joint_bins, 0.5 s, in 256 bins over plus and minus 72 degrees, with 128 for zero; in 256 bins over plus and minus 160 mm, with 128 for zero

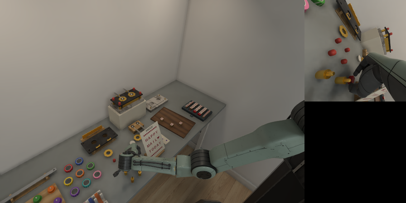R joints 5 36 47 -46 -87 52, 649 -208 30, -45 -22 -86, 44 -90 0, 15, tips 20 32 148, 20 80 150, 8 52 89, -14 49 79. Torso joints 754. Base. Camera 572 367 931, 1 -79 -62, -100 -6 5

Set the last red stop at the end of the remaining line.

128 129 125 128 129 130 32 128 128 128 128 126 128 128 128 128 128 128 128 128 128 128 128
